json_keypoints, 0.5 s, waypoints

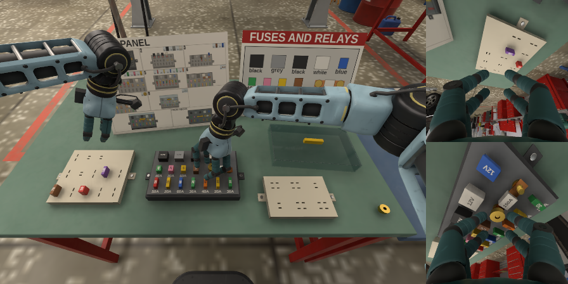R 411 16 70, -18 25 -95, -80 -60 0, 31, tips 19 -24 131, 19 24 131, -19 23 131, -19 -24 131. L 468 313 160, -17 47 -87, -94 -35 0, 25, tips 19 20 131, 19 -21 131, -19 -21 131, -19 20 131. Base. Head 0 52. Camera 130 1 544, 62 0 -78, 0 -100 0
{"right": {"points": [433.0, -13.8, 183.7, 431.5, 31.7, 69.8, 390.5, 1.0, 69.6], "thumb": [18.7, -23.7, 131.3], "index": [18.6, 23.7, 131.0], "middle": [-18.6, 23.1, 131.1], "ring": [-18.6, -23.6, 131.0]}, "left": {"points": [488.6, 257.5, 263.9, 446.7, 305.8, 159.9, 488.5, 321.2, 159.8], "thumb": [19.1, 20.1, 130.6], "index": [18.6, -20.7, 130.9], "middle": [-18.6, -20.7, 131.3], "ring": [-18.6, 20.0, 130.7]}, "base": [0.0, 0.0, 0.000], "head": [-0.001, 0.899]}

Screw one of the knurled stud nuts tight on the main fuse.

{"right": {"points": [432.4, -13.5, 183.8, 420.2, 23.3, 69.6, 401.6, 9.3, 69.5], "thumb": [18.7, -12.3, 128.7], "index": [18.6, 12.2, 128.0], "middle": [-18.6, 9.1, 127.6], "ring": [-18.6, -10.1, 127.4]}, "left": {"points": [488.8, 257.4, 263.8, 446.9, 305.7, 159.9, 488.6, 321.1, 159.7], "index": [18.6, -20.2, 130.9], "middle": [-18.6, -20.8, 131.4], "ring": [-18.6, 20.4, 130.8]}, "base": [0.2, 0.0, 0.000]}
